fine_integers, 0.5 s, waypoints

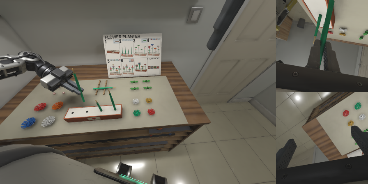R 318 -123 409, 0 0 -100, 0 100 0, 110. L 329 359 155, -4 -81 -58, 100 -1 -4, 8. Base. Camera 117 20 468, 65 17 -74, 26 -97 0
31827,-12323,40922,6,-31411,-4,11000,32946,35931,15543,16570,16665,-8947,850,0,0,0

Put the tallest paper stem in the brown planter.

31820,-12326,40925,7,-31416,0,11000,28705,34357,14384,15524,14423,-10440,0,-10,0,2
